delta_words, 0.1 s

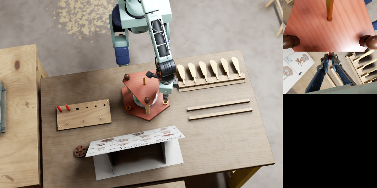R 51 1636 760, 1 100 0, 11 0 99, 11. Base. Camera 1747, -4 90 43, 100 4 0

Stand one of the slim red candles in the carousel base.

R left 2 down 4 tipaway 0 close 11
